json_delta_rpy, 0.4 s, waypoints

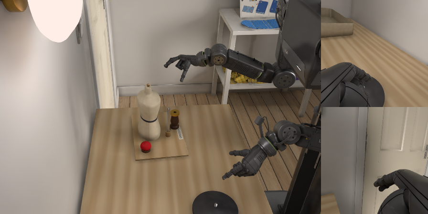R 490 -281 171, 65 25 -72, 62 -73 30, 81, tips 13 -11 103, 20 89 104, 5 90 105, -8 33 56, -18 32 50. L 353 227 124, 68 -39 -62, -39 -91 14, 61, tips 13 11 103, 13 -89 104, 5 -37 66, -8 -33 59, -18 -32 52. Base. Camera 594 969 880, -3 -81 -58, -100 4 0

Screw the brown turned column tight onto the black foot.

{"right": {"position": {"x": 13.8, "y": 22.0, "z": 16.8}, "rotation": {"roll": 0.7, "pitch": 2.1, "yaw": 3.6}, "grip": 0.84, "thumb": {"thumb_x": 0.0, "thumb_y": 9.0, "thumb_z": 1.3}, "index": {"index_x": -0.1, "index_y": -9.4, "index_z": 1.4}, "middle": {"middle_x": 0.0, "middle_y": -11.0, "middle_z": 0.0}, "ring": {"ring_x": 0.0, "ring_y": 0.9, "ring_z": -0.5}, "little": {"little_x": 0.6, "little_y": 0.0, "little_z": 0.2}}, "left": {"position": {"x": 9.6, "y": -30.7, "z": 3.7}, "rotation": {"roll": 2.1, "pitch": 0.1, "yaw": -8.9}, "grip": 0.54, "thumb": {"thumb_x": 0.0, "thumb_y": -12.9, "thumb_z": 1.3}, "index": {"index_x": 0.0, "index_y": 10.2, "index_z": 1.5}, "middle": {"middle_x": -0.1, "middle_y": -0.3, "middle_z": -3.0}, "ring": {"ring_x": -0.2, "ring_y": -0.1, "ring_z": -3.9}, "little": {"little_x": 0.0, "little_y": -0.7, "little_z": -2.4}}}
